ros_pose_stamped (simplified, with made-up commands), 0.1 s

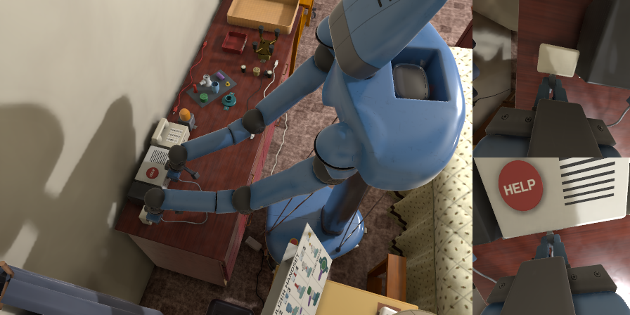R 655 83 48, 23 -4 -97, -18 -98 0, 13. L 690 271 48, 17 -3 -98, -18 -98 0, 13. Base. Camera 277 753 1470, 8 -49 -87, -99 -11 -3
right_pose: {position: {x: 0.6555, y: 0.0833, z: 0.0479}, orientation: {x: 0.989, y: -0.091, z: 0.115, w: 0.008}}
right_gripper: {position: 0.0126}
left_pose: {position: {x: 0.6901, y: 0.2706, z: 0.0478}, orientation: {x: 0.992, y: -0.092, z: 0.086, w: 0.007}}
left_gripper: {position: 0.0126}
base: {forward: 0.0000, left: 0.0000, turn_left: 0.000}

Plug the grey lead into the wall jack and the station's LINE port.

right_pose: {position: {x: 0.6669, y: 0.0816, z: 0.0481}, orientation: {x: 0.989, y: -0.091, z: 0.117, w: 0.010}}
right_gripper: {position: 0.0000}
left_pose: {position: {x: 0.7010, y: 0.2689, z: 0.0480}, orientation: {x: 0.992, y: -0.092, z: 0.088, w: 0.007}}
left_gripper: {position: 0.0000}
